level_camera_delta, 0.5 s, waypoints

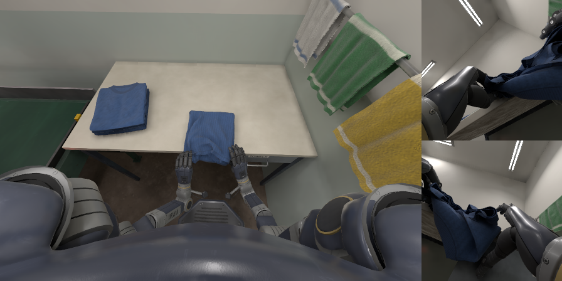R 91 663 301, -42 4 90, -2 -100 4, 96, tips 15 -32 111, 21 124 111, 4 126 112, -12 125 109, -29 121 88. L -103 640 286, 4 3 100, -5 100 -3, 4, tips 18 -43 122, 20 -64 126, 4 -60 125, -13 -56 122, -28 -56 110. Base. Head 3 60. Camera 1447, 0 87 50, 100 0 0

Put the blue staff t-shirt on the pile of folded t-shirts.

R502493495500500500500t500505504i500493506m500491507r500492506l502493508 L500500500500500500496t501479490i500519493m500508497r500500500l500500500 B500500500
